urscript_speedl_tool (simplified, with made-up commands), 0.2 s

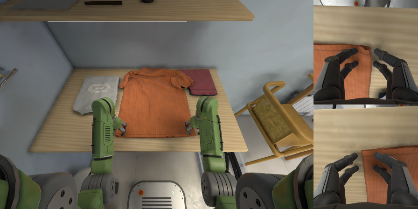R 221 725 329, 0 100 0, -100 0 0, 38, tips 18 -27 147, 18 27 147, -18 27 147, -18 -27 147. L -230 726 323, 1 100 0, -100 1 0, 38, tips 18 27 147, 18 -27 147, -18 -27 147, -18 27 147. Base. Head 0 54. Camera 747, 0 81 58, 100 0 0

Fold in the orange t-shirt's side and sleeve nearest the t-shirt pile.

right: speedl(in_tool([0.001, 0.001, 0.020, 0.00, 0.00, 0.00]), a=5)
right: rq_move(180)
right: set_thumb([0.000, 0.000, 0.000])
right: set_index([0.000, 0.000, 0.000])
right: set_middle([0.000, 0.000, 0.000])
right: set_ring([0.000, 0.000, 0.000])
left: speedl(in_tool([0.000, 0.003, 0.018, 0.00, 0.00, 0.00]), a=5)
left: rq_move(178)
left: set_thumb([0.000, 0.000, 0.000])
left: set_index([0.000, 0.000, 0.000])
left: set_middle([0.000, 0.000, 0.000])
left: set_ring([0.000, 0.000, 0.000])
set_base([0.000, 0.000, 0.00])
set_head([0.00, 0.00])
